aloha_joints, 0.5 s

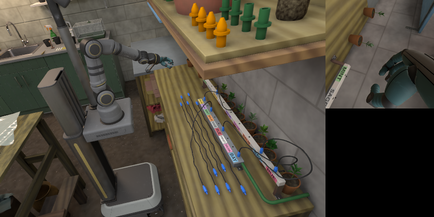R joints -18 -3 12 128 45 -14 -102, 495 193 256, 76 -31 -58, 42 90 8, 11, tips 14 23 91, 14 56 91, 5 37 62. Torso joints 573. Base. Camera 308 -977 814, 5 80 -60, 98 -16 -13
[-0.313, -0.050, 0.216, 2.232, 0.780, -0.244, -1.777, 0.14, 0.014, 0.023, 0.091, 0.014, 0.056, 0.091, 0.005, 0.037, 0.062, 0.573, 0.000, 0.000, 0.000]

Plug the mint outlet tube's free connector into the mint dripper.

[-0.533, -0.243, -0.382, 2.392, 0.064, -0.129, -1.194, 0.14, 0.014, 0.023, 0.090, 0.014, 0.056, 0.091, 0.005, 0.037, 0.062, 0.573, 0.000, 0.000, 0.000]
